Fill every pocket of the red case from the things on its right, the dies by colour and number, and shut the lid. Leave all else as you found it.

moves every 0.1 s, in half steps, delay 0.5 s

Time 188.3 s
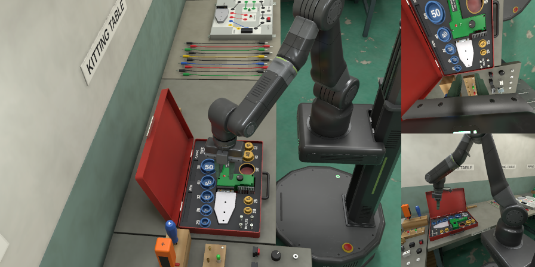C546 R493744443495599484597501476030e563634491

R427448548508496495500
R419464547506496495500
R413478548502496496500
R411490548502496496500
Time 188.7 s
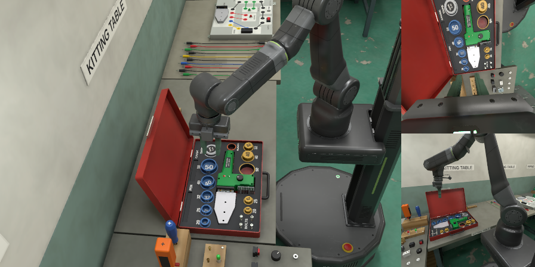C546 R484725451498600494598501480030e562633495

R410498546
R412502544500498498500
R422500539498498496500
R439500533
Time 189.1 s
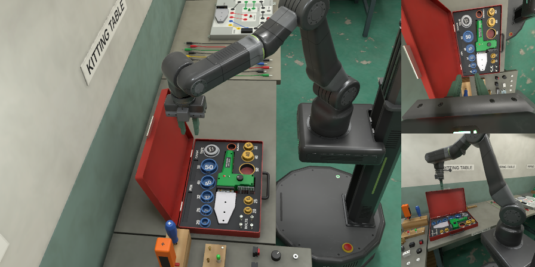C546 R468713461502600499599498483030e552638495

R460500522500498500500
R477498512
R490498505500500500500
R498498504
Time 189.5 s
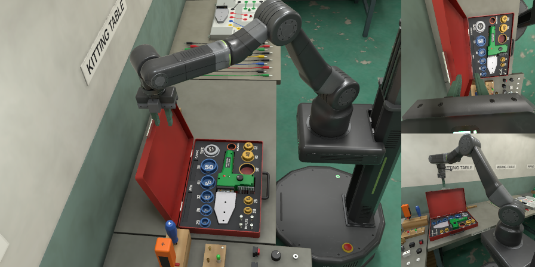C546 R448712471505600500599495485030e535648494

hold
hold
hold
hold
